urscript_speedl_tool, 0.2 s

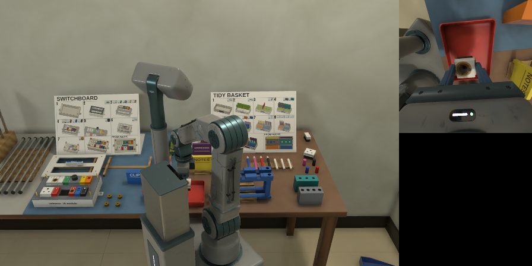R -85 976 1157, 0 100 0, 3 0 100, 49. Base. Camera 1064, -1 54 84, 100 2 0

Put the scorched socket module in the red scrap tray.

speedl(in_tool([-0.010, -0.001, 0.078, 0.00, 0.00, 0.00]), a=5)
rq_move(165)
set_base([0.000, 0.000, 0.00])
